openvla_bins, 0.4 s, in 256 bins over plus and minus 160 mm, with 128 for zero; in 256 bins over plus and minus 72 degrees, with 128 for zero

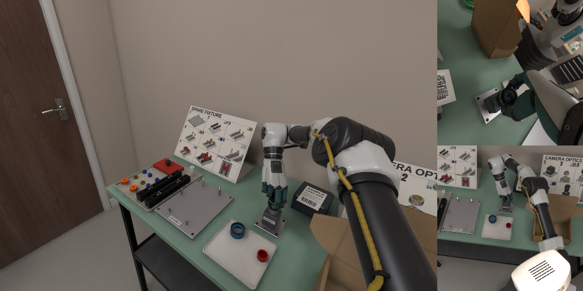R 189 181 642, -3 89 45, -4 45 -89, 38, tips 15 20 124, 24 74 125, 6 73 125, -10 41 57, -22 41 52. Base. Camera 1418, 4 -89 -45

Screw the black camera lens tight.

129 128 128 124 202 166 62 128 128 128 128 128 128 128 128 128 128 129 127 128 128 128 128 128 128
